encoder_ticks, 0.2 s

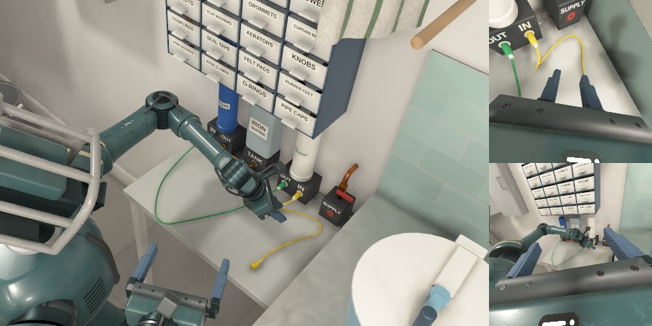R joints 66 35 6 129 -76 81 14, 313 -132 454, 32 94 -7, 95 -32 4, 110. L joints 86 54 -87 111 -126 74 66, 555 241 93, 60 6 -80, 8 -100 -1, 34. Torso joints 253. Base. Camera 316 -580 1149, 11 68 -72, 99 -9 7
2795,2443,2115,3519,1178,2973,2212,110,3026,2661,1062,3306,616,2894,2794,34,253,0,0,2048

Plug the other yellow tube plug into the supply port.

2795,2444,2115,3519,1178,2973,2212,110,3021,2692,1068,3318,654,2829,2681,34,253,0,0,2048
